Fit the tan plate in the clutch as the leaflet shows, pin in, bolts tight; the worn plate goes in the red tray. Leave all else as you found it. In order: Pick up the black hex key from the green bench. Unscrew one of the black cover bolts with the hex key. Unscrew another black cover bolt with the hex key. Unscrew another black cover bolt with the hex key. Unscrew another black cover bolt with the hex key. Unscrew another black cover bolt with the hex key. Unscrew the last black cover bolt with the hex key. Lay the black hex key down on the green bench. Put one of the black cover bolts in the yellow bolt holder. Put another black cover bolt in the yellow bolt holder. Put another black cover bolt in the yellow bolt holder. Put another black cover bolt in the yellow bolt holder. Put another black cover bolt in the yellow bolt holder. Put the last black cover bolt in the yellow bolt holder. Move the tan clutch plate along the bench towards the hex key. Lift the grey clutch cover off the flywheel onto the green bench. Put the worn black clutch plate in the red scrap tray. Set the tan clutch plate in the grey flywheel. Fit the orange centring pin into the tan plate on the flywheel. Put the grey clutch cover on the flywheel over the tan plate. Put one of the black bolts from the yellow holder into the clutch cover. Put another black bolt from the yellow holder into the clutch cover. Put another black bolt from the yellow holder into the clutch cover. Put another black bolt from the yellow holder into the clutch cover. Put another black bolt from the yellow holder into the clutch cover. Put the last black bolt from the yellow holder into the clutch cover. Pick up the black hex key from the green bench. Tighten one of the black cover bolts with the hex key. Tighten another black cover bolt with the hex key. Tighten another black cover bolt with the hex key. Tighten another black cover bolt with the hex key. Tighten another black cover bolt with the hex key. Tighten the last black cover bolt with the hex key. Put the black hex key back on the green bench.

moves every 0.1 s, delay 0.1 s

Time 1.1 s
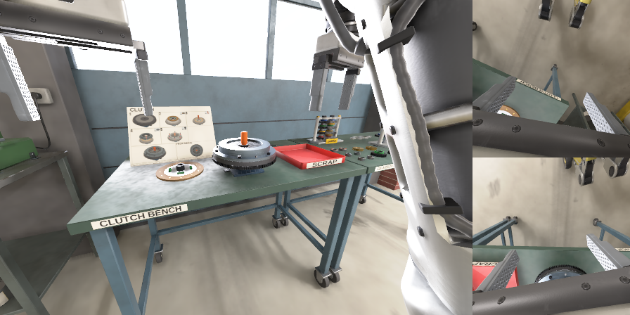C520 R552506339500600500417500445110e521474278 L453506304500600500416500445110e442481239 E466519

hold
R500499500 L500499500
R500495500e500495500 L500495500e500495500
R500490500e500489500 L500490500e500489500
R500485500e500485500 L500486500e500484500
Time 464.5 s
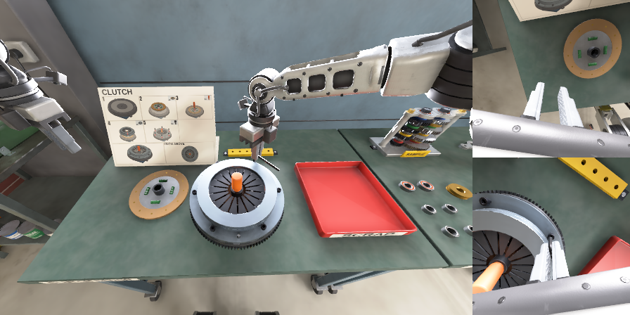C545 R516590337500600500584500554005e574513300 L395568324500600500594500465024e374534258 E500545

R498501499500553500500
R498500499500545500500
R498500499499525500500
hold
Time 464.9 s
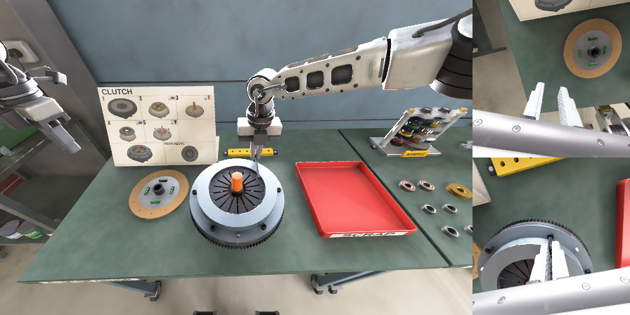C545 R515590337500600500600500495005e572510299 L395568324500600500594500465024e374534258 E500545

hold
hold
R501501500500498500500
R501503500501496500500
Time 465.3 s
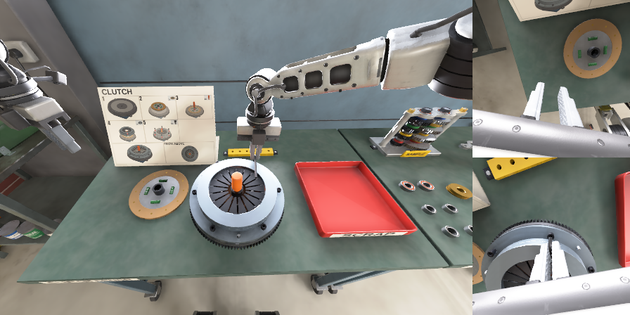C545 R515590337500600500600500496005e572510300 L395568324500600500594500465024e374534258 E500545

R500504500500495500500
R500503500500493500500
R501502501500477500500
R502502501500457500500
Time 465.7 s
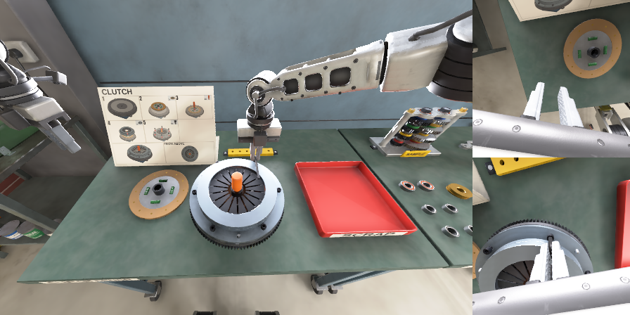C545 R516591337500600500599500514005e572512300 L395568324500600500594500465024e374534258 E500545

R502502501500447500500
R502502502500444500500e505506500
R501502502500443501500
R501502503500443501500
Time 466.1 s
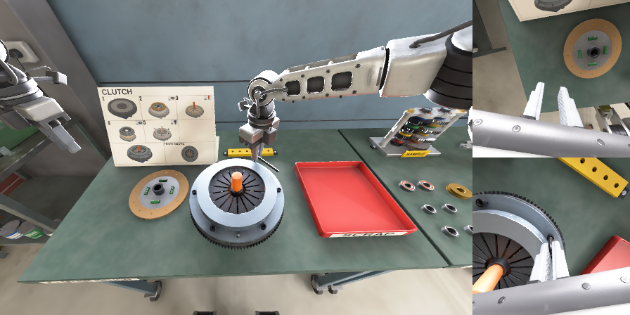C545 R516591338500600501565499576005e574514300 L395568324500600500594500465024e374534258 E500545

R500502503500443500500
R499502503500443500500
R499502503500443500500e500506501
R498502503500443501500
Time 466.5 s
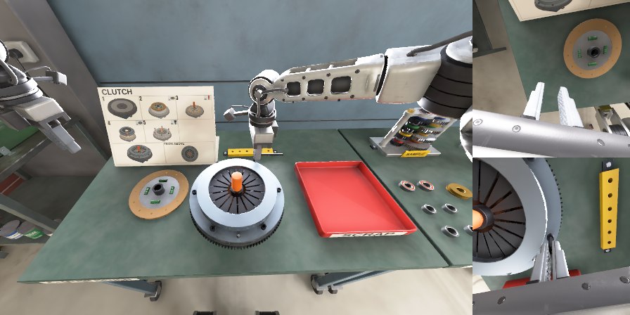C545 R517591339500600500486500599005e575518300 L395568324500600500594500465024e374534258 E500545

R497502502500443500500
R497502502500443500500
R496502501499444500500
R496502501499444501500e498503501
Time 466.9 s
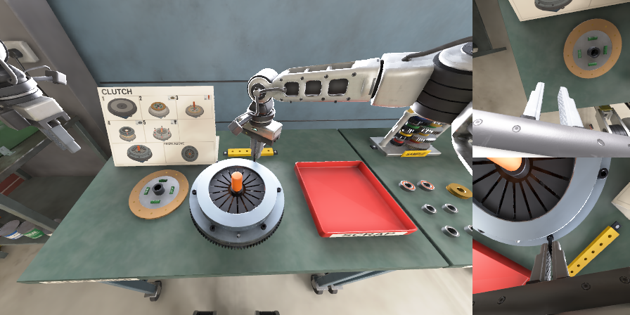C545 R516590340500600500416500555005e575520301 L395568324500600500594500465024e374534258 E500545

R496502500500443501500
R496502499500444501500
R497502499500462500500
R498502499499485500500
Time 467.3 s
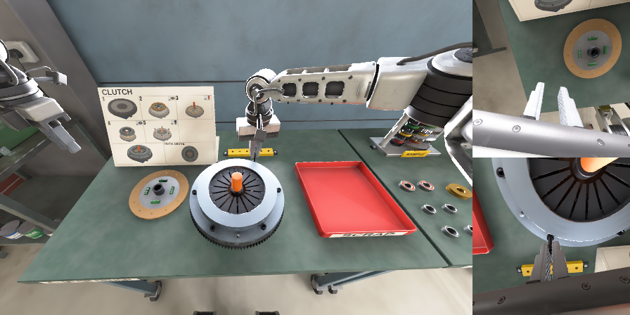C545 R515591340500600500403500474005e574522301 L395568324500600500594500465024e374534258 E500545

hold
hold
R499498499
R499494499
R500496500500502500500
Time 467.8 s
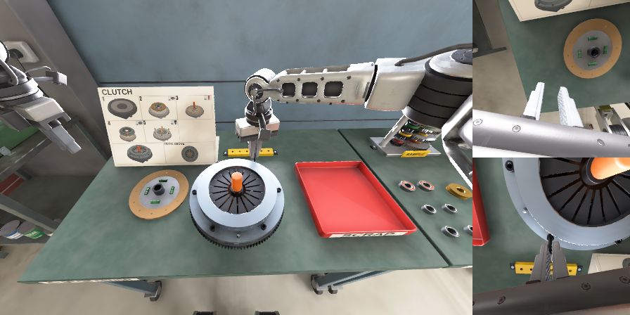C545 R515590340500600499404500471005e574522301 L395568323500600500594500465024e374534258 E500545

R501500500500504500500
R500502500500503500500
hold
hold
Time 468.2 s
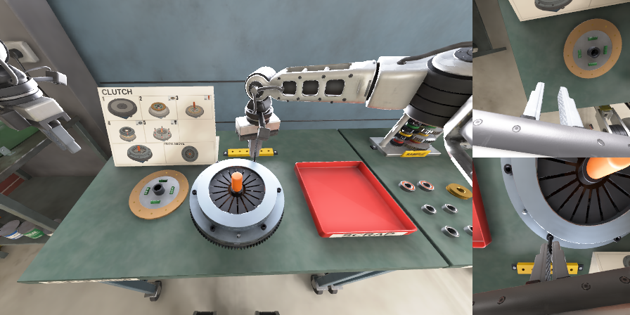C545 R515590340500600499403500475005e574522301 L395568324500600500594500465024e374534258 E500545

hold
R500500501
R500501501
R500502501501499500500
R500503500501497500500
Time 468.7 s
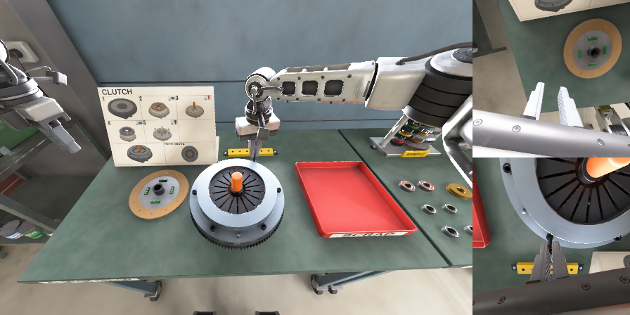C545 R515590340500600500403500475005e574522301 L395568324500600500594500465024e374534258 E500545

R500503500500495500500
R500503500500495500500
R500503500500497500500
hold
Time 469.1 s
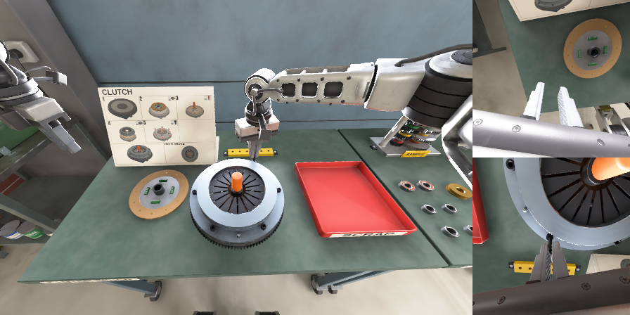C545 R515591340500600500405500469005e574522302 L395568324500600500594500465024e374535258 E500545

hold
R500498500
R500495500500503500500
R501495501500521500500
R503498500500539500500
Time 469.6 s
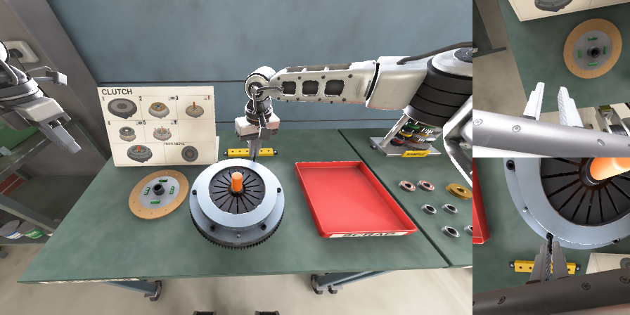C545 R515589340500600500402500481005e574521301 L395568324500600500594500465024e374534258 E500545

R504500500500547500500
R503501500500549500500e500493499
R502501499500549500500
R502500499500549500500
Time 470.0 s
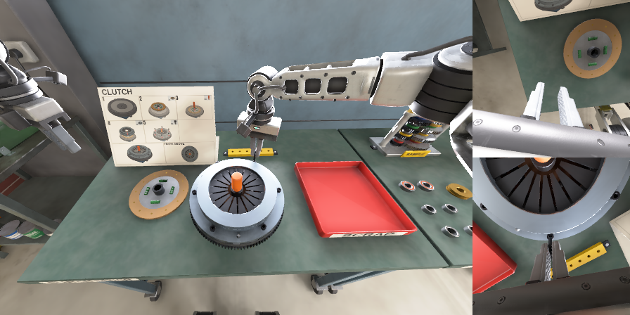C545 R516589340500600500414500551005e574519301 L395568324500600500594500465024e374534258 E500545

R503501498500549500500
R502501498500549500500
R501500497500549500500
R501500497500546500500
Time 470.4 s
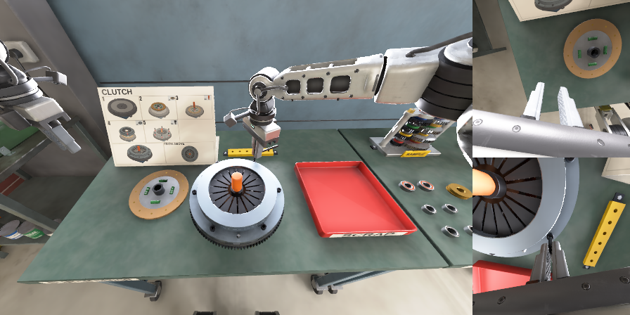C545 R517590339500600500463500593005e575518301 L395568324500600500594500465024e374534258 E500545

R501501499500529500500e499494499
hold
hold
hold
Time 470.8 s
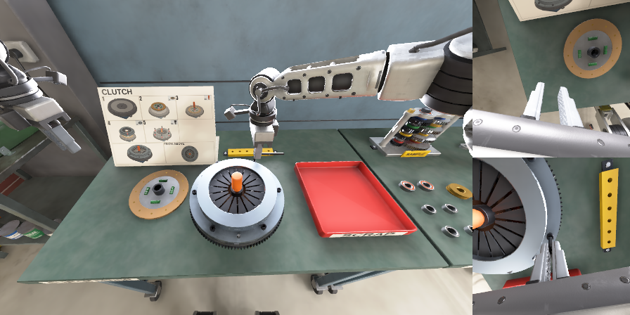C545 R517590339500600500497500600005e575516300 L395568324500600500594500465024e374534258 E500545

R500501500
R500502500500499500500
R500502500500494500500
R500501500500488500500
R500500501500486500500
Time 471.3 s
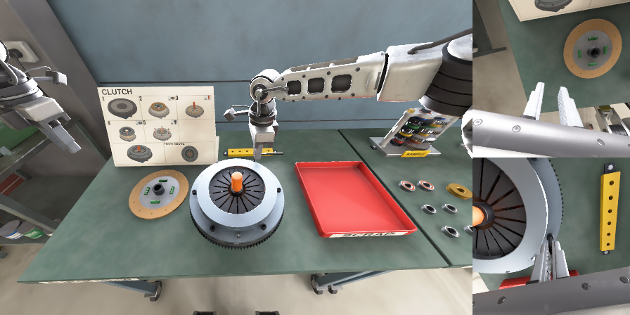C545 R517590339500600500490500600005e575517300 L395568324500600500594500465024e374534258 E500545

R500500501500485500500
R499501501500485500500
R499501501500485500500
R499501501500485500500
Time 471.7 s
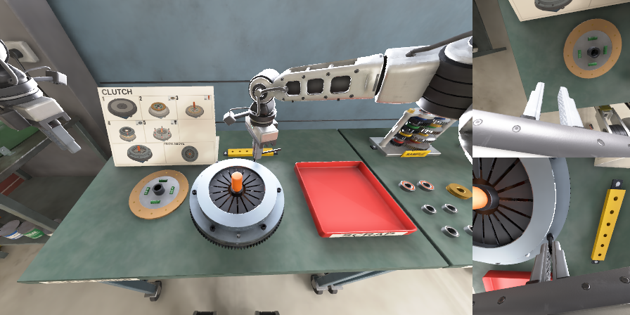C545 R517591339500600500465500594005e575518301 L395568324500600500594500465024e374534258 E500545

R500500501500486500500
R500500501501486500500
R500500501501485500500
R499500501500485500500
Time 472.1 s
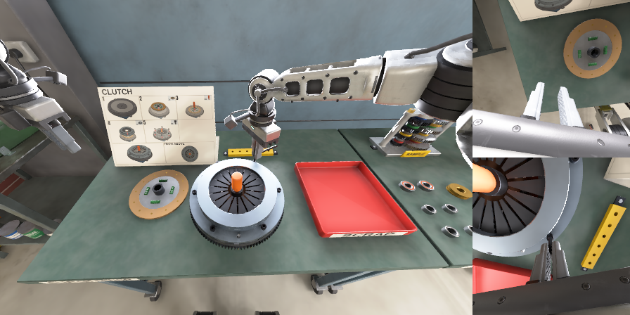C545 R517591340500600501445500584005e575519301 L395568324500600500594500465024e374534258 E500545

R499500501499486500500
R499501501500486500500
R499501501500485501500
R499501501500485501500
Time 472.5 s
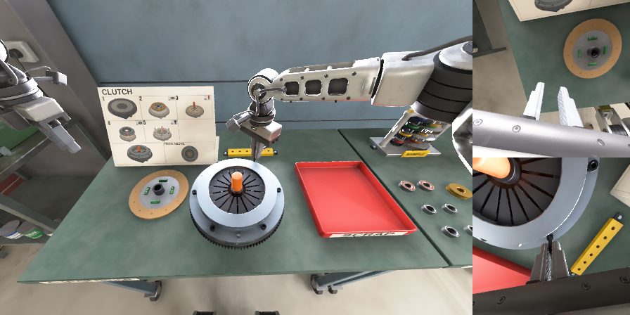C545 R516591340500600500430500571005e575520301 L395568324500600500594500465024e374534258 E500545

R499501501500486500500
R499501501501486500500
R499501501501485500500
R499501501500485500500
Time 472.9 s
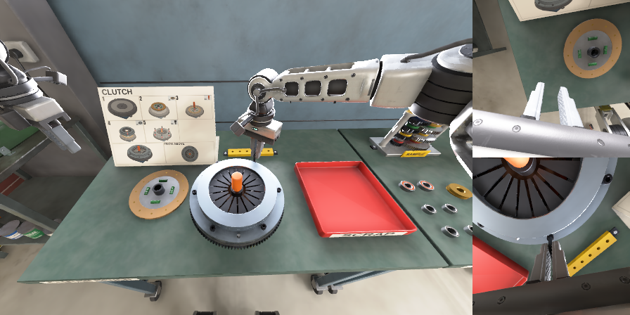C545 R516591340500600500414500551005e575521301 L395568324500600500594500465024e374534258 E500545

R499501501500486500500
R499501501500486500500
R499501501501485500500
R499501501501485501500e500499500
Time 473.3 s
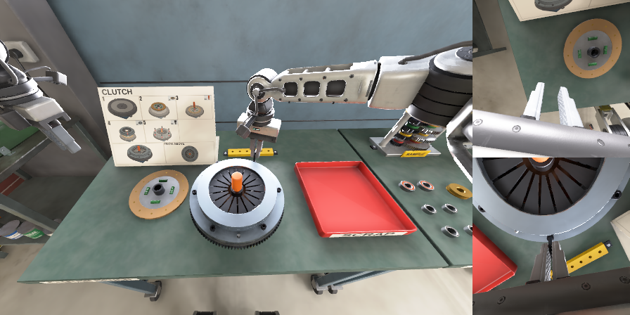C545 R516591340500600500406500534005e574521301 L395568324500600500594500465024e374534258 E500545

R499501501500486501500
R499501501500486500500
R499501501500487500500
R499502501501495500500
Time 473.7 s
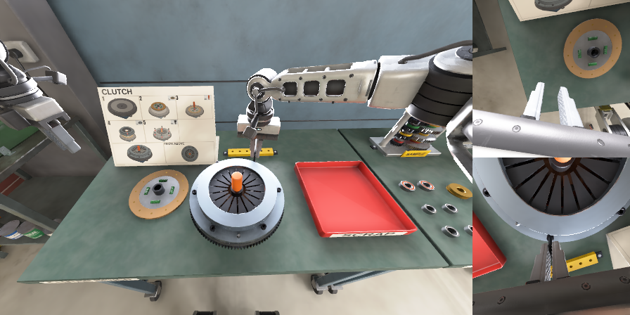C545 R516591340500600499400500510005e574521301 L395568324500600500594500465024e374534258 E500545

R500502500501504500500
R500502500500505500500
hold
hold
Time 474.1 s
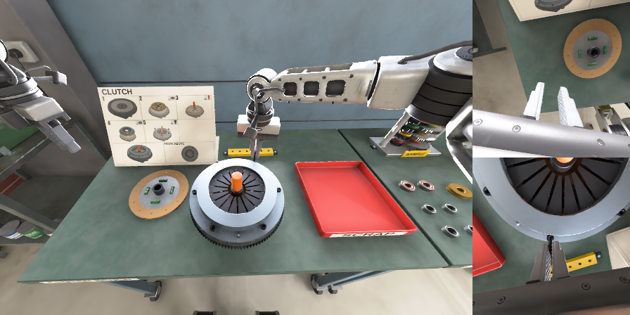C545 R516591340500600499401500513005e574521301 L395568324500600500594500465024e374534258 E500545

R499498500
R500495500501504500500
R501495500501521500500
R502498500500540500500
R503500499500548500500
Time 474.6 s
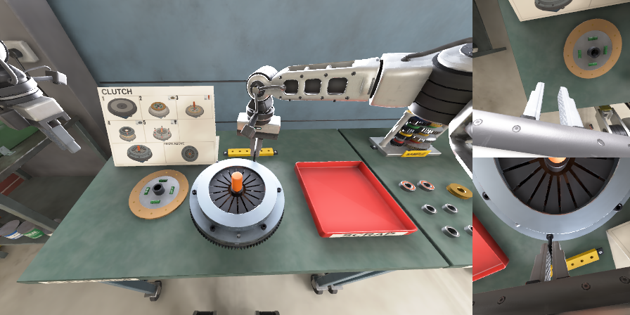C545 R516589340500600500406500535005e575520301 L395568324500600500594500465024e374534258 E500545

R503500499500549500500e502492498
R502500498500549500500
R501501497500549500500
R501501497500549500500
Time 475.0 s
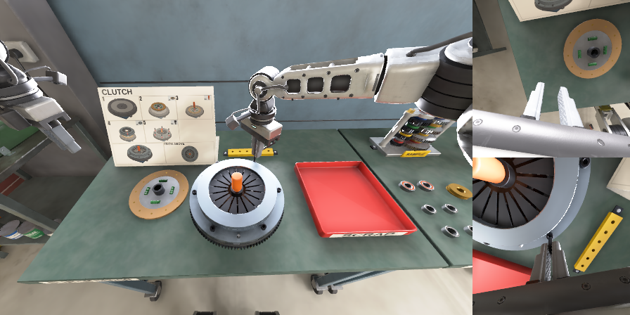C545 R517590340500600500454500589005e575518300 L395568324500600500594500465024e374535258 E500545

R501501497500549500500
R500501497500549500500e498493499
R500501497500546500500
R500500498500528500500
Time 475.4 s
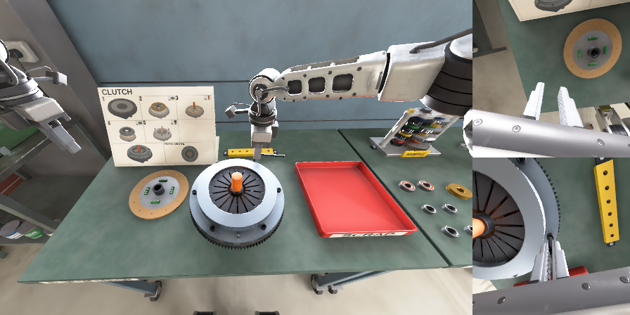C545 R517590338500600500526500597005e575515300 L395568323500600500594500465024e374534258 E500545

R500500499500510500500
hold
hold
R499500501
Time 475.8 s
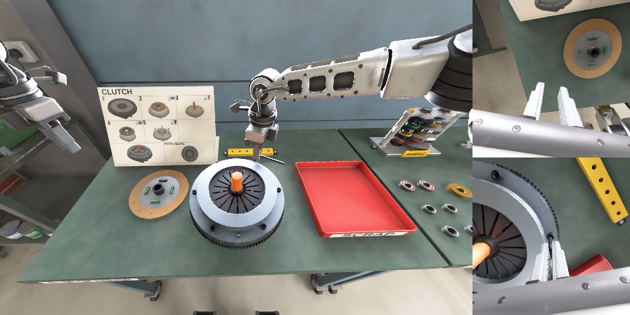C545 R517590338500600500542500591005e575515300 L395568324500600500594500465024e374534258 E500545

R499501501
hold
R500502500
R500501500499498500500
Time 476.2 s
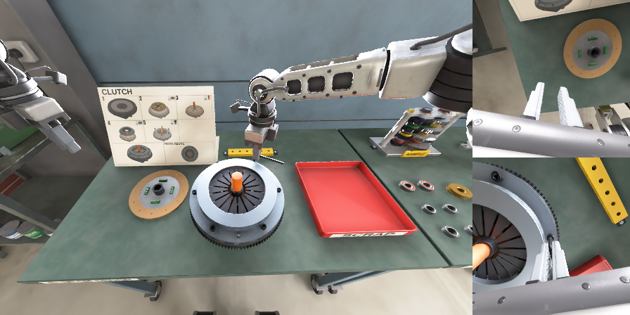C545 R517590338500600500542500591005e574515300 L395568324500600500594500465024e374534258 E500545

R500501500499496500500
R500501500500495500500
R500501500501495500500
R500501500500495500500
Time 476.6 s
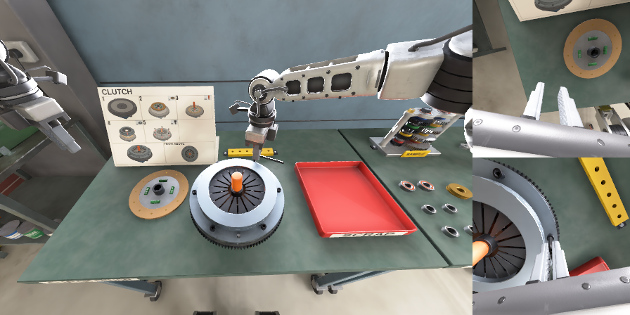C545 R517591338500600500536500593005e574516300 L395568324500600500594500465024e374534258 E500545

R500501500500495500500
R500501501500495500500
R499501501500495500500
R499501501500495500500
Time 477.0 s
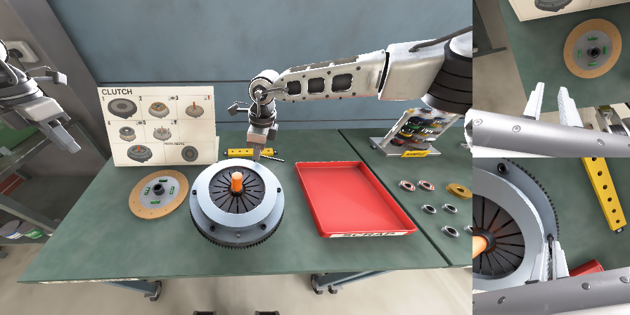C545 R517591338500600500529500596005e574516300 L395568324500600500594500465024e374534258 E500545

R499501500500495501500
R500501500500495501500
R500500500500501500500
hold
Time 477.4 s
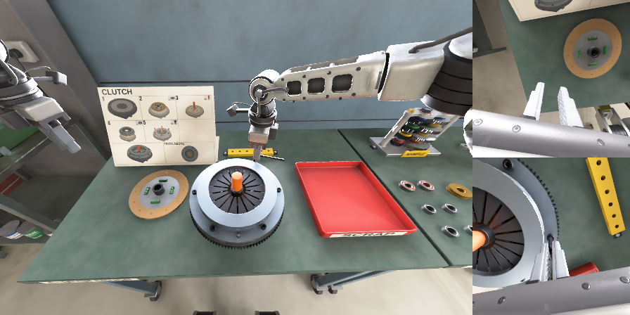C545 R517591338500600500523500597005e575516300 L395568324500600500594500465024e374534258 E500545

hold
hold
hold
R499501500500502500500
R499502500500503500500
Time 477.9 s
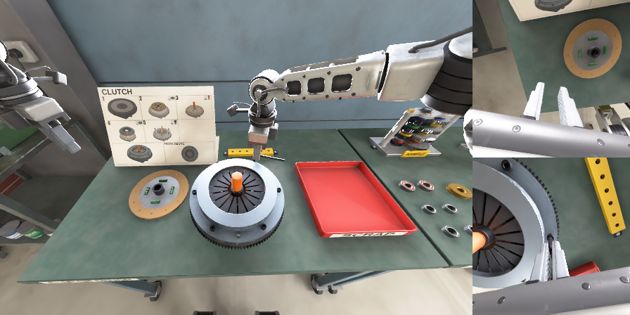C545 R517591338500600500526500597005e575516300 L395568324500600500594500465024e374534258 E500545

R499503500500501500500
R499503501500498500500
hold
hold
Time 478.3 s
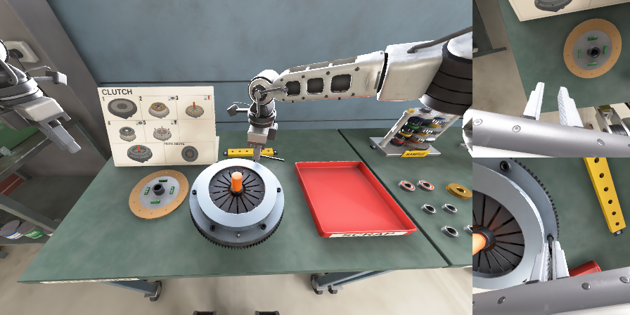C545 R517591339501600500526500596005e574516301 L395568324500600500594500465024e374534258 E500545

R499499500500499500500
R499495500
R499496500500502500500
R500500500500505500500
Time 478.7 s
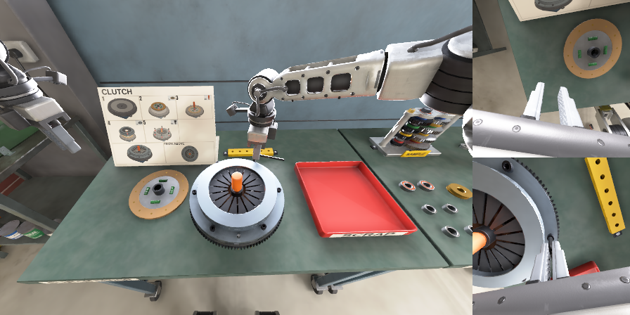C545 R517590338501600500526500597005e574516300 L395568323500600500594500465024e374534258 E500545

hold
hold
hold
R500502500500500501500
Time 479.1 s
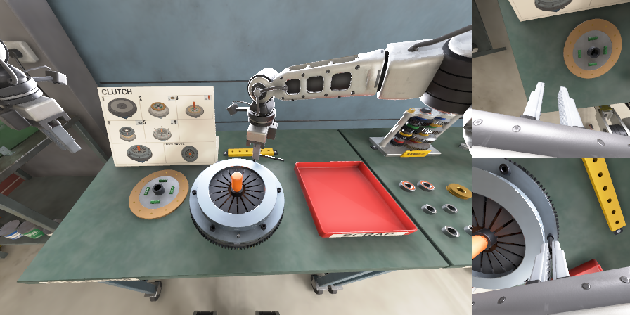C545 R517590338501600500530500595005e574516300 L395568324500600500594500465024e374534258 E500545

R501503500500499501500
R501502500500494501500
R501502500500488500500
R500502500500485500500
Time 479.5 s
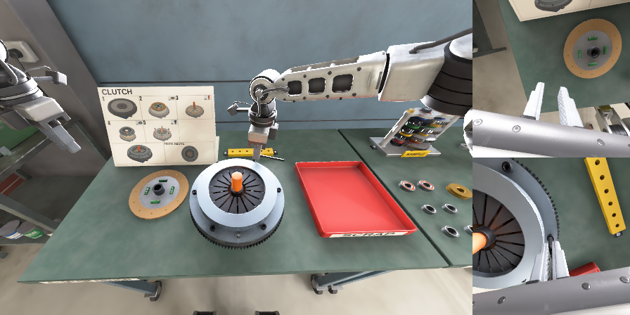C545 R517590338499600500524500597005e575516300 L395568324500600500594500465024e374534258 E500545

R500502500500485500500
R500502500500485500500
R500502500500485500500
R500502500500485500500
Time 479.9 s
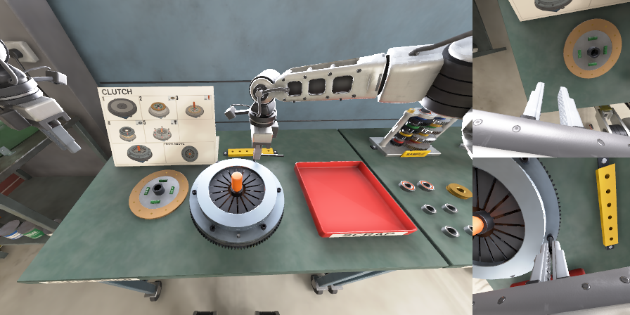C545 R517590339499600501498499600005e576518300 L395568324500600500594500465024e374534258 E500545

R500502500499485500500
R499502500499485500500
R499502500500485500500
R500502501500485500500
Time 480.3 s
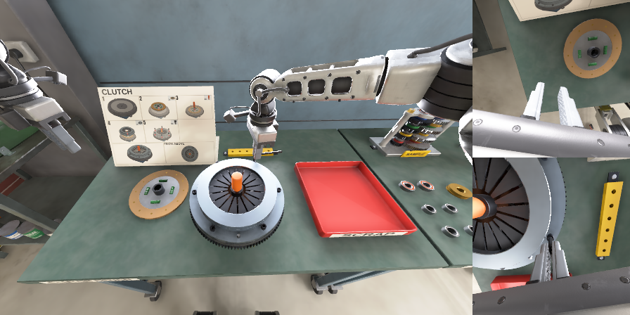C545 R517590339499600500476499597005e576519300 L395568324500600500594500465024e374534258 E500545

R500502501500485500500
R499502500500486499500
R499502500500485499500
R499502500499485500500
